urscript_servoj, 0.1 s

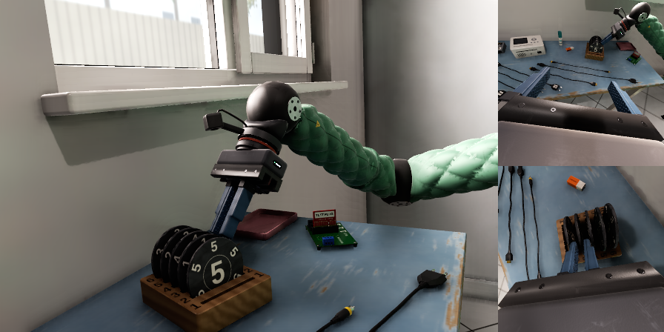R joints 37 63 -19 114 -105 78 8, 764 -428 102, 54 33 -78, 45 -89 -7, 12. L joints 50 28 -23 132 -113 80 6, 654 35 262, 47 -79 -40, -88 -47 -10, 110. Torso joints 483. Camera 863 119 292, -25 -95 -18, -96 27 -7
servoj([0.6530, 1.0973, -0.3402, 1.9938, -1.8240, 1.3569, 0.1454]) # right
rq_move(226) # right
servoj([0.8688, 0.4896, -0.4087, 2.3012, -1.9804, 1.3912, 0.1034]) # left
rq_move(0) # left
set_torso([0.483])

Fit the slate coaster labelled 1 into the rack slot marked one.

servoj([0.6589, 1.0765, -0.3647, 1.9865, -1.8620, 1.3518, 0.1433]) # right
